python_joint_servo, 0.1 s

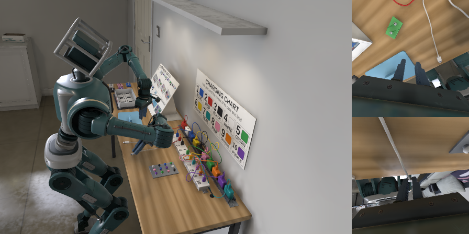R joints 83 26 -105 105 -63 96 60, 260 -113 47, -67 -21 -71, 31 -95 0, 11. L joints 114 35 -114 122 -76 74 33, 346 120 124, -5 4 -100, -74 -68 1, 26. Torso joints 309. Base. Camera 54 -1257 910, 30 82 -49, 95 -31 6
right.servo_j([1.441, 0.459, -1.834, 1.826, -1.092, 1.680, 1.039])
right.gripper.move(0.011)
left.servo_j([1.986, 0.603, -1.996, 2.133, -1.320, 1.297, 0.583])
left.gripper.move(0.026)
torso.move(0.309)
base.move(0.000, 0.000, 0.000)

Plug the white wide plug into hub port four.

right.servo_j([1.485, 0.652, -1.797, 1.916, -1.033, 1.592, 1.201])
right.gripper.move(0.000)
left.servo_j([1.985, 0.413, -1.990, 2.122, -1.155, 1.312, 0.887])
torso.move(0.306)
